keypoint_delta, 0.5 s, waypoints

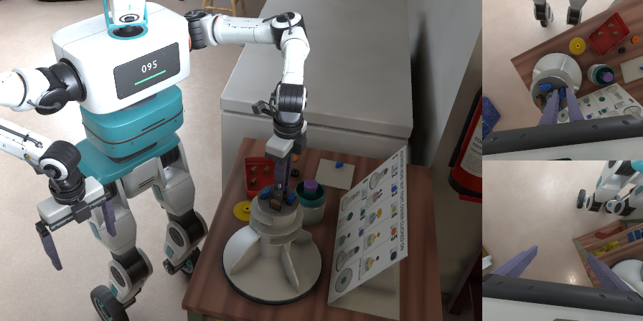R -333 902 730, 0 100 0, 71 0 70, 128. L 123 873 916, 0 100 0, 50 0 87, 19. Base. Camera 1881, 1 66 75, 100 -2 0

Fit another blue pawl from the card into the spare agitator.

R501500500 L498480498508500515492500485 B500500500
